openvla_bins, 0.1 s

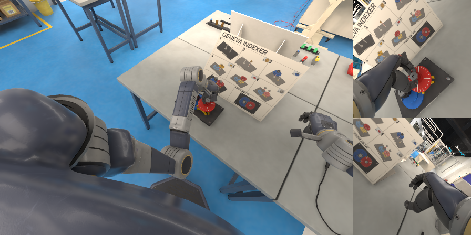R 518 38 584, 23 24 94, 39 -91 13, 43, tips 15 18 124, 24 76 125, 6 76 125, -10 40 66, -22 39 60. L 156 -88 709, -1 50 87, -83 48 -28, 21, tips 15 -29 124, 23 -65 125, 6 -64 125, -10 -41 57, -22 -41 51. Camera 661, 0 -50 -87

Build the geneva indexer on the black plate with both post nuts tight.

128 128 128 128 128 128 115 128 128 128 128 128 128 128 128 128 128 128 128 128 128 128 128 128 128 128 149 163 13 128 126 126 128 129 127 128 130 127 128 126 127 128 128 128
